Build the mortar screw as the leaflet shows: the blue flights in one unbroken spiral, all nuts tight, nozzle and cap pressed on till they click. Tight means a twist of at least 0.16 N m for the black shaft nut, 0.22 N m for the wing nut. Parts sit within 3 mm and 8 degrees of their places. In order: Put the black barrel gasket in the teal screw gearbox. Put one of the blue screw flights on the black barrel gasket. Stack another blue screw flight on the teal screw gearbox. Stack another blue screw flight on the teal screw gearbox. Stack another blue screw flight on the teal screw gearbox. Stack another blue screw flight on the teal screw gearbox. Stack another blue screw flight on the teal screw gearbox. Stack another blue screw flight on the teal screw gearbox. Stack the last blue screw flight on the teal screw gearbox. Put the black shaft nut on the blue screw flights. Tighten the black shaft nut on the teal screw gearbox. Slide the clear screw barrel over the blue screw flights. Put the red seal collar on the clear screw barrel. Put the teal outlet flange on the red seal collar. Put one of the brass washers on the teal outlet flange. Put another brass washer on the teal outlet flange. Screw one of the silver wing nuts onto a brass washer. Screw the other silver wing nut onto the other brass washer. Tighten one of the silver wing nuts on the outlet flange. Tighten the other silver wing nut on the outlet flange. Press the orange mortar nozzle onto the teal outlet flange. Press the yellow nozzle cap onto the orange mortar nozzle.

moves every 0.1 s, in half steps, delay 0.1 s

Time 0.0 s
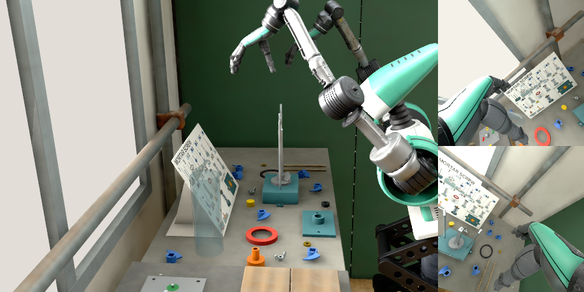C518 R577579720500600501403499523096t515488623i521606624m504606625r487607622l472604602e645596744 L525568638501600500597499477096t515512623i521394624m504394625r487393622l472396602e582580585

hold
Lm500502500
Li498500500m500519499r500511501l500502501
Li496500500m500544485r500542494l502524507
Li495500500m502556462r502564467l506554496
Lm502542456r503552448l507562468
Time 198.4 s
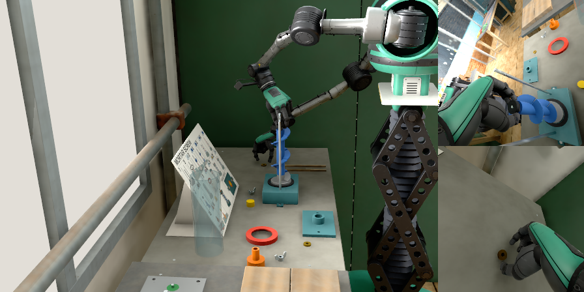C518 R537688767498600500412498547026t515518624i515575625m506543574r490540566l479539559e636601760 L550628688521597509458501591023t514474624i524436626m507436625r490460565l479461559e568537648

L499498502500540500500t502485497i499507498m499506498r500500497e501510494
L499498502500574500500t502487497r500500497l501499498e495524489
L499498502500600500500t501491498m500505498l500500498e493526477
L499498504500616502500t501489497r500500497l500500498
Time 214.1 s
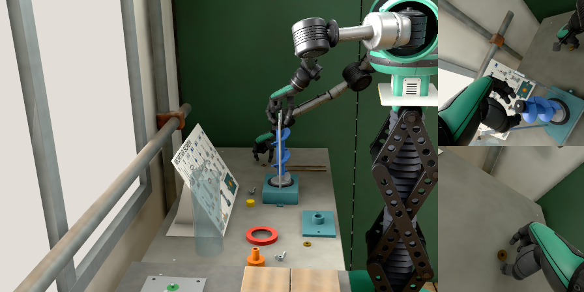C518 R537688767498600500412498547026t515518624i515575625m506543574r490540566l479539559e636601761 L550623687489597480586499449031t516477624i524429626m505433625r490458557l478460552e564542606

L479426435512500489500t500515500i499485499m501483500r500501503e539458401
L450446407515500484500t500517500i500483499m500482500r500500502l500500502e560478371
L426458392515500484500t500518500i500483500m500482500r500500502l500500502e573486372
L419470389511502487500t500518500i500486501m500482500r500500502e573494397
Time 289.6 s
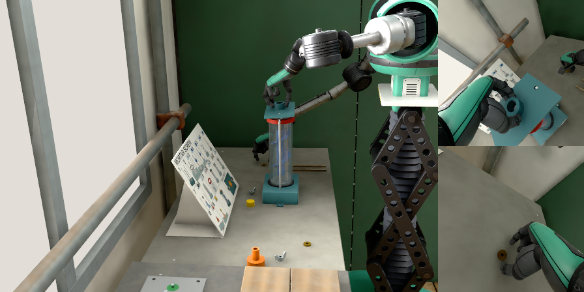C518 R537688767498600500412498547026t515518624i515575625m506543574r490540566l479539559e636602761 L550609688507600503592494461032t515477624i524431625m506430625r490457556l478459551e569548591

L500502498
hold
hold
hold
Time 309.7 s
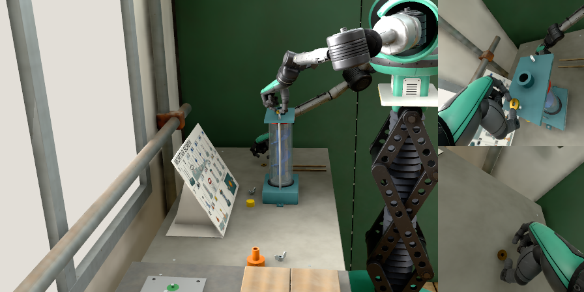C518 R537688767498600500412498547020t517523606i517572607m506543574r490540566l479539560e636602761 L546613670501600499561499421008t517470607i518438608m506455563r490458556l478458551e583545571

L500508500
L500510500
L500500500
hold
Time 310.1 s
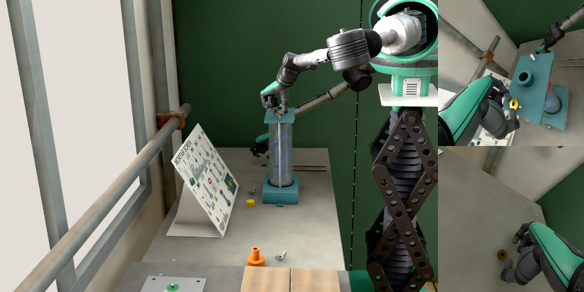C518 R537688767498600500412498547020t517523606i517572607m506543574r490540566l479539560e636601761 L546615670501600499561499421008t517470607i518438608m506455563r490458556l478458551e583546571

hold
hold
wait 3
L502498500
L502496500500498502500
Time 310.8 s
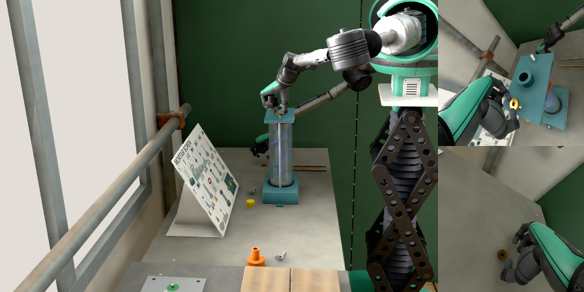C518 R537688767498600500412498547020t517523606i517572607m506543574r490540566l479539560e636602761 L546614670501600499561499421008t517470607i518438608m506455563r490458556l478458551e583546571

L504494499
L504496499
L502500500
L500506500
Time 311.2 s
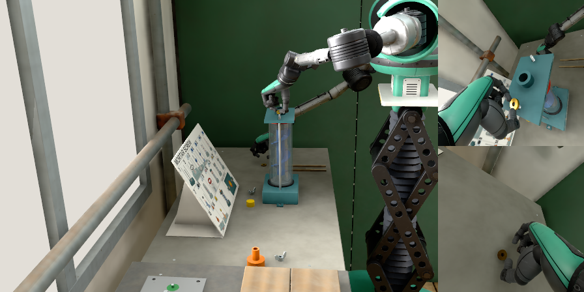C518 R537688767498600500412498547020t517523606i517572607m506543574r490540566l479539560e636602761 L547613670500600500561500421008t517470607i518438608m506455563r490458556l478458551e583546571

L500510500
L500512500
L500498500
Lt501496498i501505498
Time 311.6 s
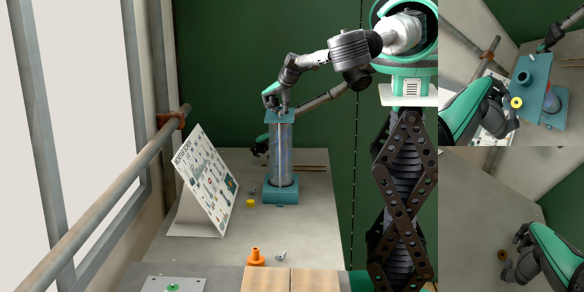C518 R537688767498600500412498547020t517523606i517572607m506543574r490540566l479539560e636602761 L547615670500600499561499421003t517467605i519443606m506455563r490458556l478458551e583546571

Lt501496499i500503500
hold
Lt500497500i500502500
Lt500497500i500503500
hold
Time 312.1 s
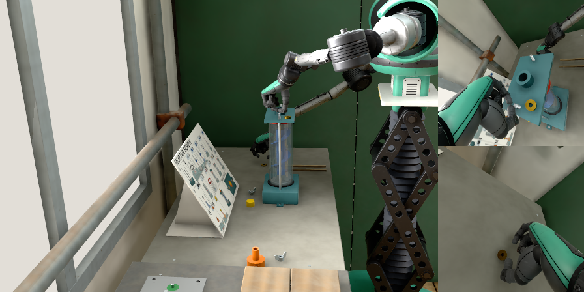C518 R537688767498600500412498547020t517523606i517572607m506543574r490540566l479539560e636602761 L547614670500600500561499421000t518463604i519446605m506455563r490458556l478458551e583546571

Lt499502502i499498502m500500502r500500502l501501502
L502498500500504500500t500504502i499492502m500501512r501502510l501503509
L507494496500514500500t499510503i498487502m500501511
L513488493499528502500t499513501i498484500
L524488497496548507500t499511500
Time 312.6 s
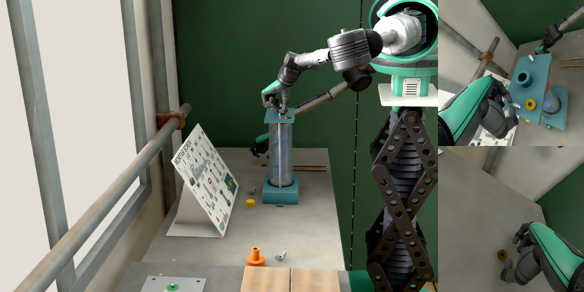C518 R537688767498600500412498547020t517523606i517572607m506543574r490540566l479539560e636602761 L547614670500600499558499419002t518466606i518440608m506457572r490460564l479461558e583546571

L532488505494562510500t499507500i499493500
L536486521495572513500
L535486529497576515500t500501500
L522490526499570513500
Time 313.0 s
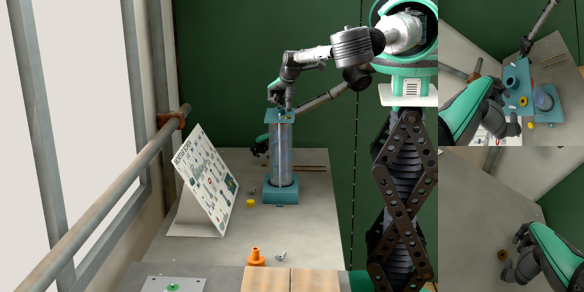C518 R537688767498600500412498547020t517523606i517572607m506543574r490540566l479539560e636602761 L553611671493600498521499402020t516477607i517429608m506457574r491460566l479461560e584544570

L508498515500558508500
L499506502501544504500e489502513
L495510495500530502500
L494506493500516500500
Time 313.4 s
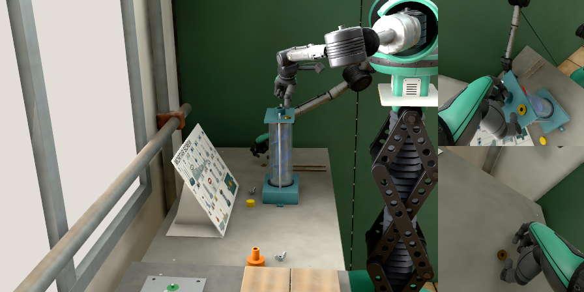C518 R537688767498600500412499547020t517523606i517572607m506543574r490540566l479539560e636601761 L555610674486599502479499402020t517477607i517428608m506457574r491460566l479461560e581544573

hold
hold
L500500502
L500506502
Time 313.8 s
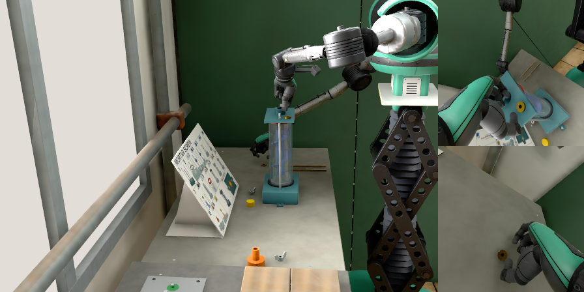C518 R537688767498600500412498547020t517523606i517572607m506543574r490540566l479539560e636601761 L555611674487599504472500404020t517477607i517428608m506457574r491460566l479461560e581545574

L500516500
L500530500
L500538500
L502532500
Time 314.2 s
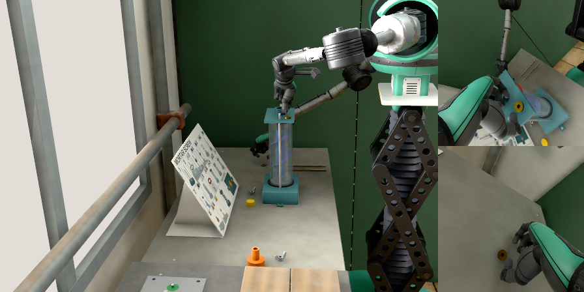C518 R537688767498600500412498547020t517523606i517572607m506543574r490540566l479539560e636601761 L555616674487599503472499404020t517477607i517428608m506457574r491460566l479461560e580547575

L500520500
L500510500
hold
hold
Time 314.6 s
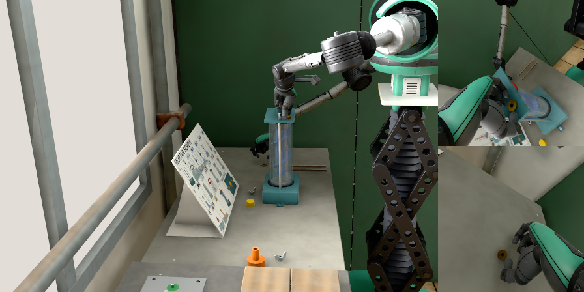C518 R537688767498600500412498547020t517523606i517572607m506543574r490540566l479539560e636601761 L555619674487599503472500404020t517477607i517429608m506457574r491460566l479461560e580548575

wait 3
L500502500
Lt500497500i500503500
Lt501495500i501505500
hold
Li500505501
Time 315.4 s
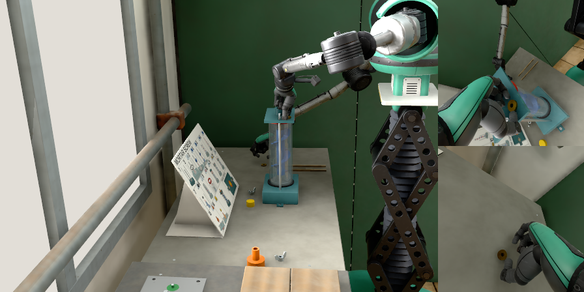C518 R537688767498600500412498547020t517523606i517572607m506543574r490540566l479539560e636601761 L555619674487599504472500404015t517474607i517432607m506457574r491460566l479461560e580548575

Li500504501
Lt500499500i500504501
Lt500498499i501505500
Lt500496499i501505500
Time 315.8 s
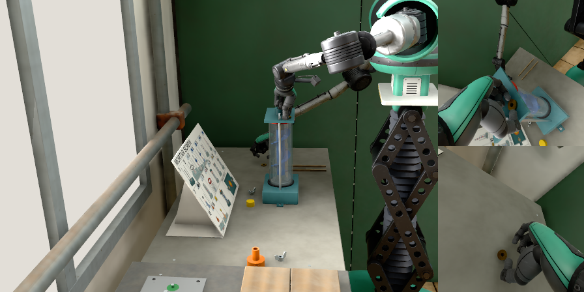C518 R537688767498600500412498547020t517523606i517572607m506543574r490540566l479539560e636601761 L555619674487599504472500404011t518472607i518436608m506457574r491460566l479461560e580548575

Lt500500499i500501499
Lt500498499i500502499m500500499r499500499l500499499
Lt500497498i500503498m500500497r500500497l500500497
hold
Lt500497499m500500497r500500497l501500497
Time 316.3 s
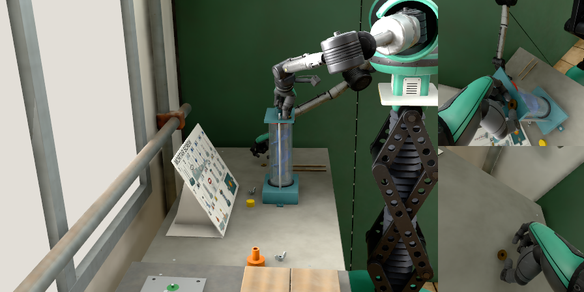C518 R537688767498600500412498547020t517523606i517572607m506543574r490540566l479539560e636601761 L555619674487599503472500404009t517471606i518437607m506456573r490459565l479461559e580548575

Lt500497499i501505498m500500497r500500497l501499497
Lt500496499i501506498m500500497
L500500500m500500497r500500497l500500498
L500496500m500500497r500500497l500500498
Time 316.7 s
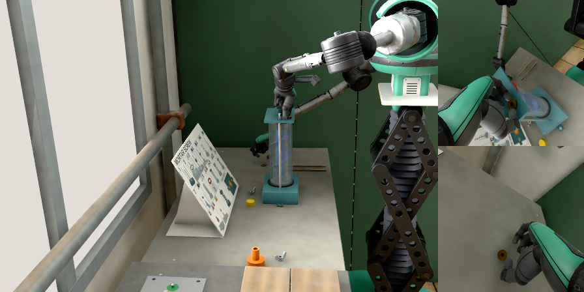C518 R537688767498600500412498547020t517523606i517572607m506543574r490540566l479539560e636601761 L555619674486599503472500404009t518470606i518437607m506456569r490460561l479460555e580548575

L500492500
L500486500m500500497r500499497l500499498
L500482500
L500486500
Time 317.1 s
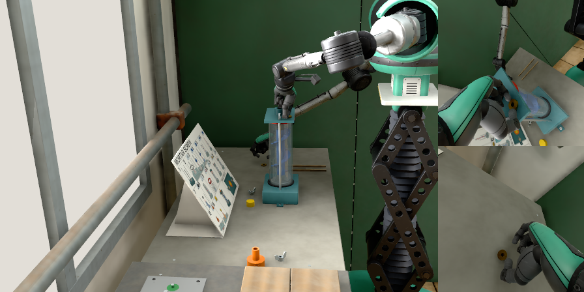C518 R537688767498600500412498547020t517523606i517572607m506543574r490540566l479539560e636601761 L555618674487599503472500404008t518470607i518438608m506456566r490459558l479460553e580547575

Lm500499498r499499499l500499499
hold
hold
L502484501500492500500
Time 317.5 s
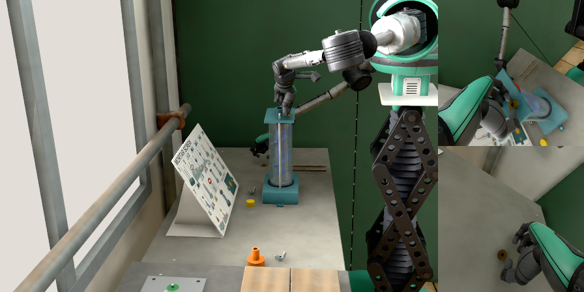C518 R537688767498600500412498547020t517523606i517572607m506543574r490540566l479539560e636601761 L555616674486599503472500404009t518470607i518438608m506456563r490458556l478459551e580547574

L500472502500480500500
L492474502500462500500
L479486499500446500500
L465492492500434500500
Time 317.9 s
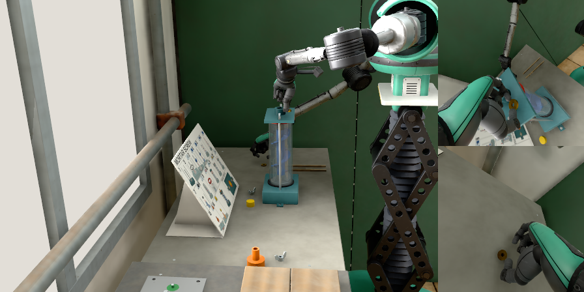C518 R537688767498600500412498547020t517523606i517572607m506543574r490540566l479539560e636601761 L554612674486599501486499401009t518470607i518438608m506455563r490458556l478459551e581545573

L458494485500428502500
L468496487500434502500
L486498491502444501500t501495498i501506498r500499499
L499500496500458500500
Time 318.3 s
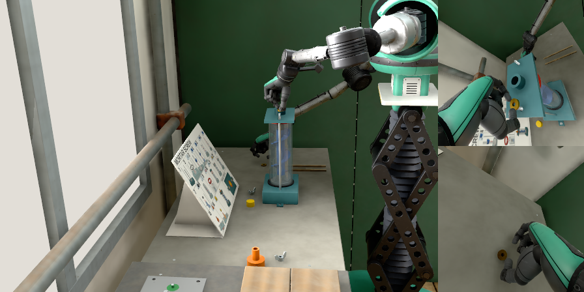C518 R537688767498600500412498547020t517523606i517572607m506543574r490540566l479539560e636601761 L547611671486599494533499406008t518470607i518438607m506455563r490458556l478459551e582545572

L503500497500470500500
L504502499500484500500
hold
hold
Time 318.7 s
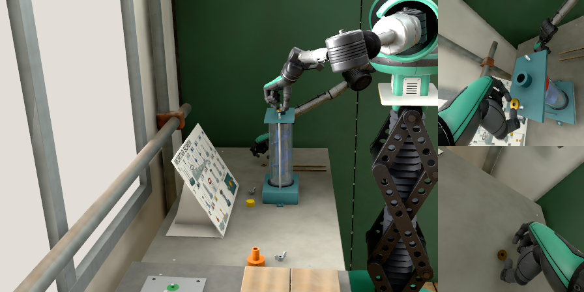C518 R537688767498600500412498547020t517523606i517572607m506543574r490540566l479539560e636601761 L547612671488599492553499415008t518470607i518439608m506455563r490457556l478459551e582547572

hold
L500500500
L498502499
L496506499
L495506497
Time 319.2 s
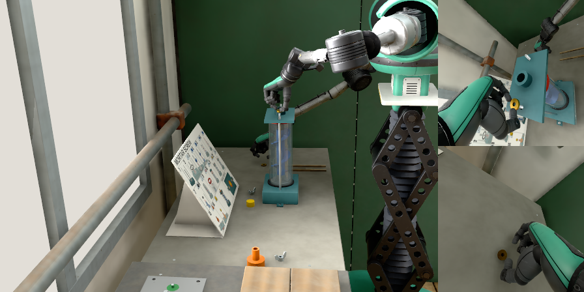C518 R537688767498600500412498547020t517523606i517572607m506543574r490540566l479539560e636601761 L546612671488599492554499416008t518470607i518439608m506455563r490457556l478459551e582547572

L496506499
L498508499
L500510500
L500510500
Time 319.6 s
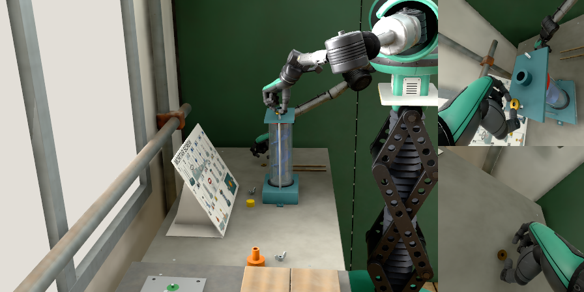C518 R537688767498600500412498547020t517523606i517572607m506543574r490540566l479539560e636601761 L546614670488599492553499416008t518470607i518439608m506455563r490457556l478459551e582547572

L500498500
hold
L500496502t500494497i501505498
hold
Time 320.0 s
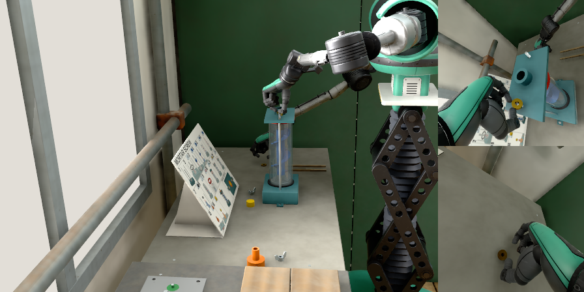C518 R537688767498600500412498547020t517523606i517572607m506543574r490540566l479539560e636601761 L546614670488599492553499416005t518469606i518441607m506455563r490457556l478459551e582548572

hold
hold
L500502502
L500504502
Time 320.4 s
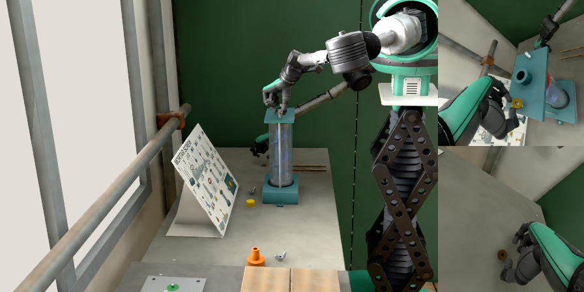C518 R537688767498600500412498547020t517523606i517572607m506543574r490540566l479539560e636601761 L546614670488599492553500415005t517468606i518441608m506455563r490457556l478459551e582548572

L500506502
L500508500
L500510500
L500498502
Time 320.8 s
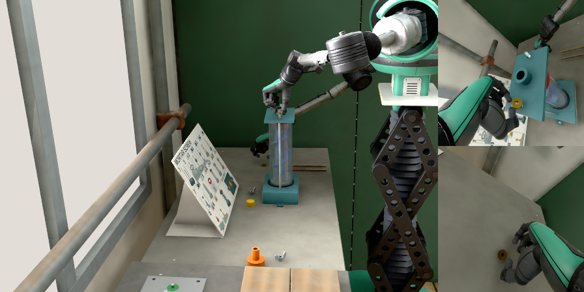C518 R537688767498600500412498547020t517523606i517572607m506543574r490540566l479539560e636601761 L546614670488599492553500415004t517467606i518440608m506455563r490457556l478459551e582548572

L500498502
hold
Lt500498500
Li500502500m500500502r500500501l500500501
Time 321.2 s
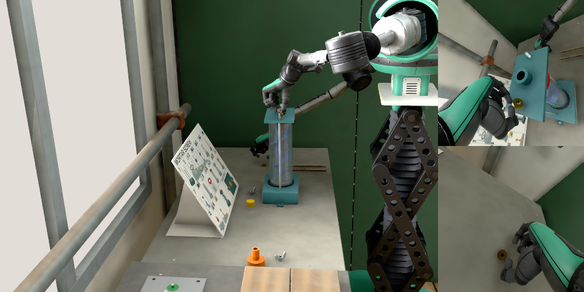C518 R537688767498600500412498547020t517523606i517572607m506543574r490540566l479539560e636601761 L546614670488599492553499415000t517464604i519444606m506455563r490457556l478459551e582548572

Li500502500r500500502
Lt500498500i500503500r500500501
Lt501497499i501503499m500500499
Lt500502502i499494502m500501508r500502507l501502506
L505492503500492498500t500509503i498488502m500501506r500502505l501502505
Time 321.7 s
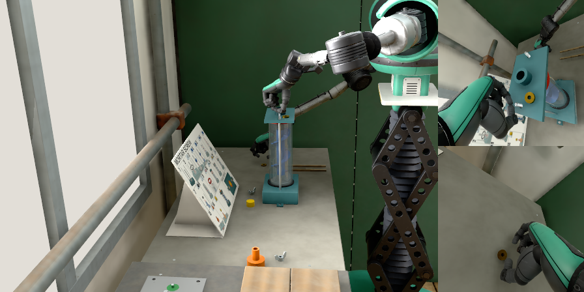C518 R537688767498600500412498547020t517523606i517572607m506543574r490540566l479539560e636601761 L546614670488599492553499416000t518462604i519447606m506455564r490457557l478459552e582548572

L510486506501484498500t499514502i497483502m500500506r500501504
L517486510503470495500t499513500i498487500m500500502r500500502l500500502
L522492515504458493500t499508500m500500504r500500502
L524496517506456492500r500500502l500500502
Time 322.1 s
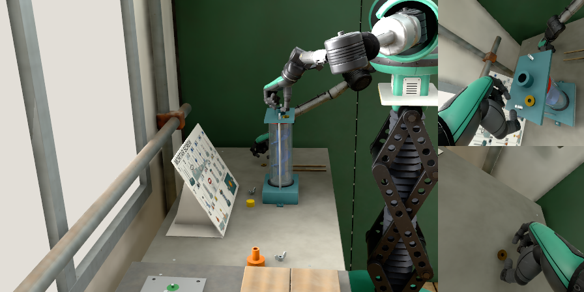C518 R537688767498600500412498547020t517523606i517572607m506543574r490540566l479539560e636601761 L548612671491599491563499422015t517474606i517431608m506456571r490459563l479461557e581548573

L524496515507458494500i500499500r500500502
L519498512505466497500
L514498509503476497500l501500501
L507500504502486500500
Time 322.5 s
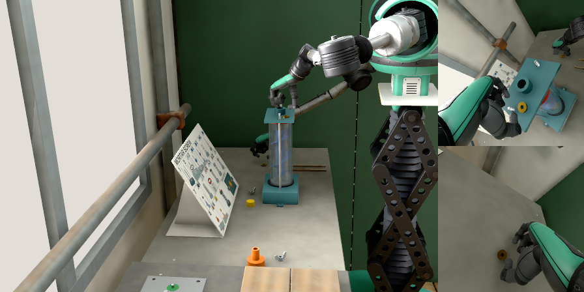C518 R537688767498600500412498547020t517523606i517572607m506543574r490540566l479539560e636601761 L552611674497600494583499444020t517477607i517429607m506456574r490459565l478461559e578551578

hold
hold
hold
hold
L500506500500500498500
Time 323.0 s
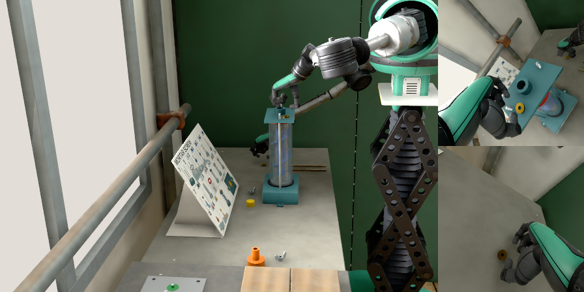C518 R537688767498600500412498547020t517523606i517572607m506543574r490540566l479539560e636601761 L553611675498600495586499449020t517477607i517429607m506456574r490459566l479461560e577552579

L500516500
L500530500e500508500
L502538500e499506502
L500532500e500508500
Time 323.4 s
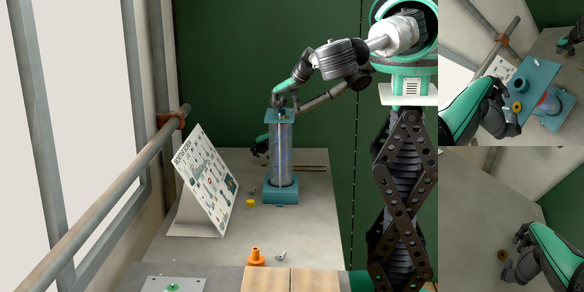C518 R537688767498600500412498547020t517523606i517572607m506543574r490540566l479539560e636601761 L553617675499600494586498449020t517477607i517429607m506456574r490459566l479461560e577553580

L500520500
L500510500
hold
hold
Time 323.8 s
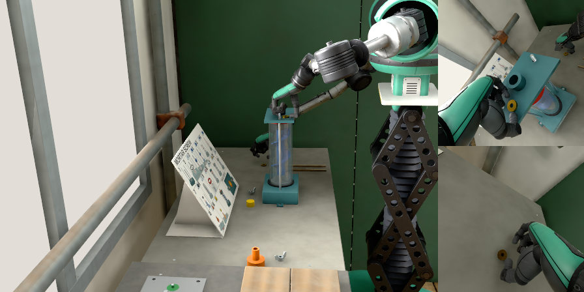C518 R537688767498600500412498547020t517523606i517572607m506543574r490540566l479539560e636601761 L553619675498600494586498449020t517477607i517429607m506456574r490459566l479461560e577554580

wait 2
L502500501
L502502501
hold
L500504500t501495500i501505501
hold
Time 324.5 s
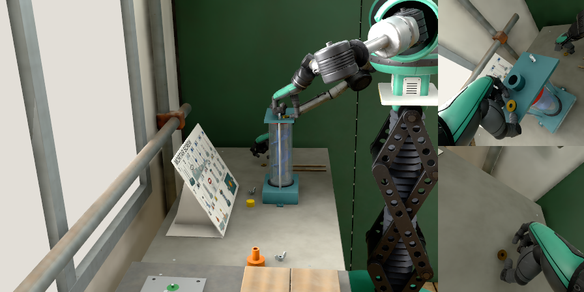C518 R537688767498600500412498547020t517523606i517572607m506543574r490540566l479539560e636601761 L554620675498600494586499449020t517477607i517429607m506456574r490459566l479461560e577555580

L502502500
Li500504501
L502502500i500505500
Lt500498499
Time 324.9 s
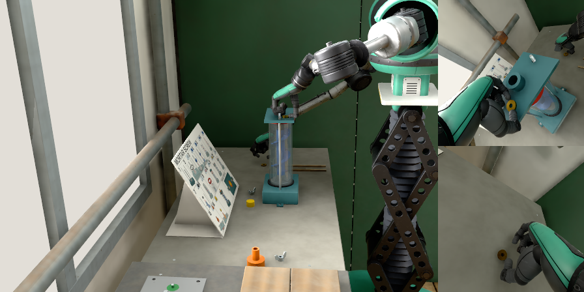C518 R537688767498600500412498547020t517523606i517572607m506543574r490540566l479539560e636601761 L554620675498600495586499449012t518472607i518435608m506456574r490459566l479461560e577555580

Lt500497499i500505500
Lt500496500i500500501
Lt500499500i500501500
Lt500497498i500503498m500500497r500500498l500500498
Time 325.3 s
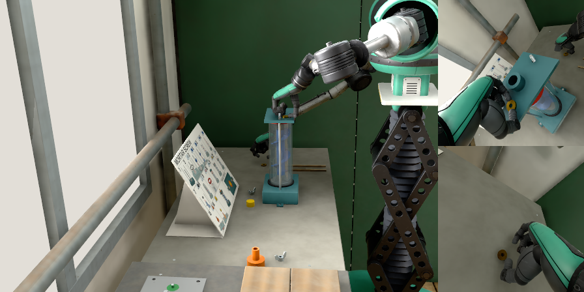C518 R537688767498600500412498547020t517523606i517572607m506543574r490540566l479539560e636601761 L554620675498600494586499449009t517471607i518437608m506456574r490459566l479461560e577555581

Lt500498498r500500497
Lt501497499i501505499m500500497l500500497
Lt500496499m500500497r500500497
Lt500496498i501506498m500500497r500500497l501499498
Lt500495498m500500497l501499498
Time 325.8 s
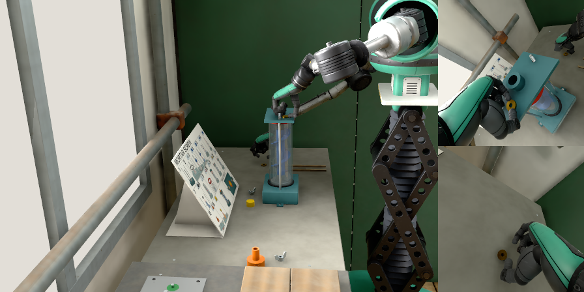C518 R537688767498600500412498547020t517523606i517572607m506543574r490540566l479539560e636601761 L554620675498600494586499449009t518470607i518437608m507456571r490459563l479461557e577555580

L500494500m500500497r500500497l501499498
L500478500
L490464494i501506497m500500497r500499497l500500498
L478462485
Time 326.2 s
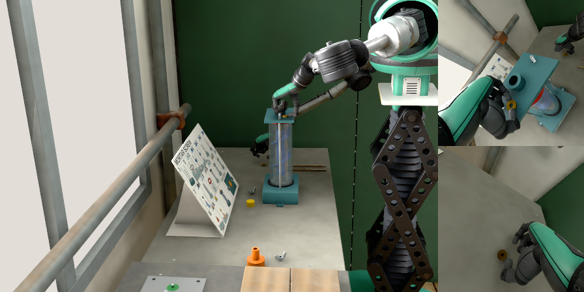C518 R537688767498600500412498547020t517523606i517572607m506543574r490540566l479539560e636601761 L554618675498600494586498449008t518470607i518438608m507456567r490459559l479460554e577554580

L471472480502500500500m500500497r500499498l500500498
L473484480
L480492484
L490496492m500499499r499499499l500499499
